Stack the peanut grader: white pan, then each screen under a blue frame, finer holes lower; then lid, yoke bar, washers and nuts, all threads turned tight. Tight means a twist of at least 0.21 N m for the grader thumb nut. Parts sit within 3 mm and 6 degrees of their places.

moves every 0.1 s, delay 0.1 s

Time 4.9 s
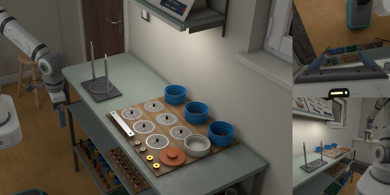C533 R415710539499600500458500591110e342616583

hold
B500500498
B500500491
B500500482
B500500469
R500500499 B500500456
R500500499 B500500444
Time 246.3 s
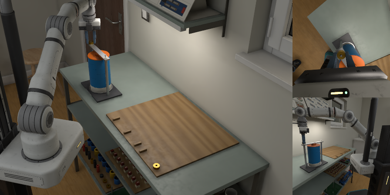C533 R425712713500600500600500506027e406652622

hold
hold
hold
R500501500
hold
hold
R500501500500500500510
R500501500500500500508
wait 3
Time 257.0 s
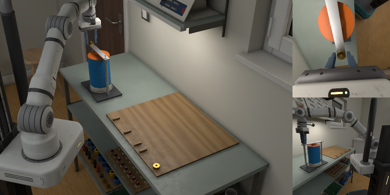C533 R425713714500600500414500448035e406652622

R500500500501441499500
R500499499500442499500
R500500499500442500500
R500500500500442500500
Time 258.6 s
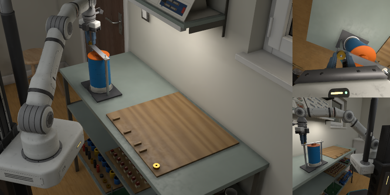C533 R425713713500600500585500447027e406652622

hold
R500499500500504500500
R500499500500523500500
R500499500500545500500
R500500500500557500500
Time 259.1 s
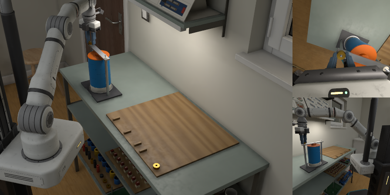C533 R425713713500600500579500438027e406652622

R500500500500559501500
R500499500500560501500
R500499500500560501500
R500499500500560500500
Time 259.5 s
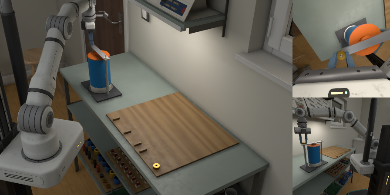C533 R425713713500600500499500400027e406652622

R500499500500560500500
R500499500500560501500
R500499500500560501500
R500499500500560501500
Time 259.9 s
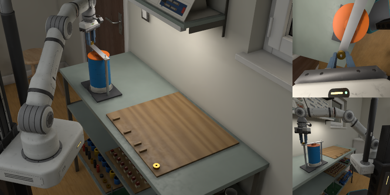C533 R425713713500600500433500426027e406652622

R500500500500559501500
R500500500500559501500
R500500500500560501500
R500500500500560501500
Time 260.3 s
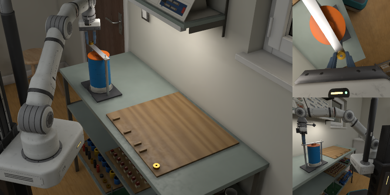C533 R425713714501600500400501509027e406652622

R500500499500560501500
R500500500500560502500
R500499500500560502500
R500499500500560501500
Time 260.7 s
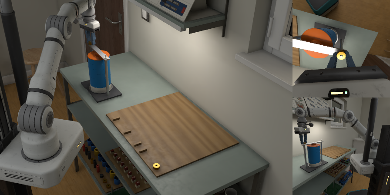C533 R425713713501600500439501580027e406652622

R500499500500560501500
R500499500500560501500
R500499500500560501500
R500500500500560500500
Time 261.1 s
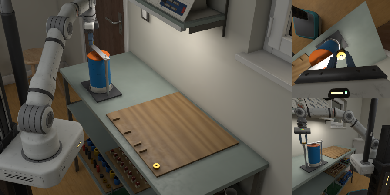C533 R425713713500600499508501600027e406652623

R500500500500559500500
R500500500500559500500
R500500500500557500500
R500499500500545500500
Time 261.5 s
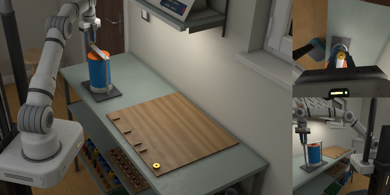C533 R425713713500600500584500554027e406652622

R500499500500531500500
R500499500500522501500
R500499500500519501500
R500499500500512500500
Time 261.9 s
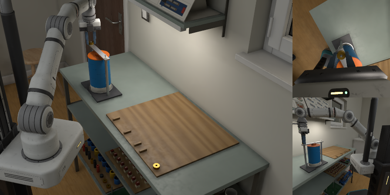C533 R425713713500600500599500517027e406652622

R500499500500505500500
hold
hold
R500499500500500500510
R500499500500500500508
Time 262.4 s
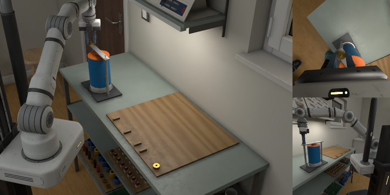C533 R425713713500600500600500506027e406652622

hold
hold
hold
hold
R500500500500489500500
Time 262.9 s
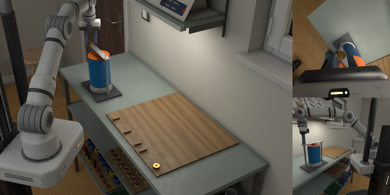C533 R425713713500600500600500506035e406652622

R500500500500470500500
R500500500500455500500
R500500500500449500500
R500500500500448500500
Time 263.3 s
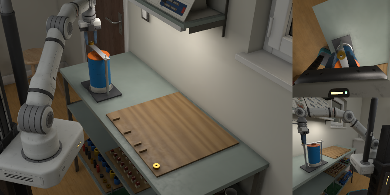C533 R425713713500600500592500540035e406652622

R500500500500447500500
R500500500501447500500
R500500500501448499500
R500499499500448499500
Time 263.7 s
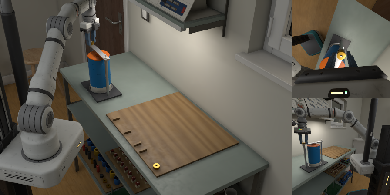C533 R425713714500600500542500591035e406652622

R500500499500448499500
R500500500500458500500
R500500500500478500500
hold
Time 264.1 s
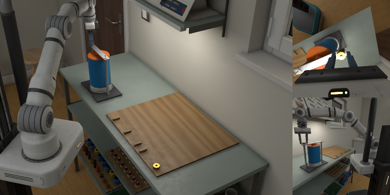C533 R425713713500600500471500596035e406652622

R500500500
R500499500500500500465
hold
R500500500
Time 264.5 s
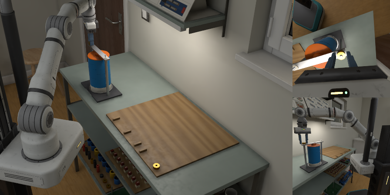C533 R425713713500600500470500595032e406652622

hold
hold
hold
R500500500500504500500
R500500500500512500500
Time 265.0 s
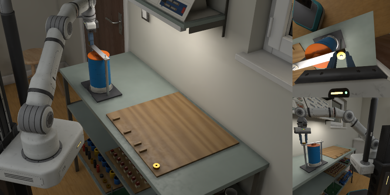C533 R425713713500600500471500596026e406652622

R500500500500518500500
R500500500500520501500
R500500500500520501500
R500500500500521500500
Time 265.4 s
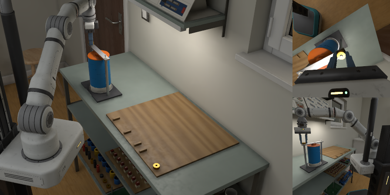C533 R425713713500600500496500600026e406652622

R500500500500518500500
R500500500500513500500
R500500500500496500500
hold
